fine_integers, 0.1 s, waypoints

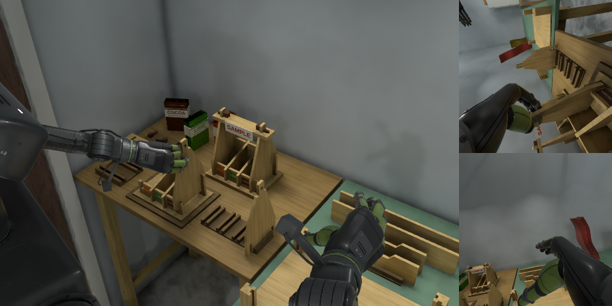R 474 -208 446, 36 76 -55, 92 -18 35, 96, tips 15 -12 123, 21 106 124, 4 106 125, -13 107 122, -28 104 102. L 535 383 180, 85 20 -48, -26 97 -5, 2, tips 14 -38 125, 24 -55 126, 5 -56 125, -10 -43 55, -22 -42 51. Base. Camera 5 -589 1027, 47 65 -60, 79 -61 -4
47449,-20839,44562,-17860,-17644,-12758,9600,1495,-1195,12309,2111,10564,12424,395,10618,12530,-1255,10667,12163,-2815,10435,10223,53516,38290,18043,-2995,20565,1064,236,1434,-3780,12452,2426,-5464,12551,525,-5569,12492,-975,-4292,5548,-2203,-4225,5072,0,0,0

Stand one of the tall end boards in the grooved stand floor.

47435,-20861,44564,-17853,-17643,-12775,9600,1493,-1193,12310,2113,10562,12425,394,10616,12531,-1256,10666,12164,-2815,10434,10224,53516,38290,17243,-2866,20486,1057,0,1795,-6155,11484,2131,-4236,12080,504,-4484,11912,-993,-4228,5609,-2096,-4047,5227,-31,-24,-3
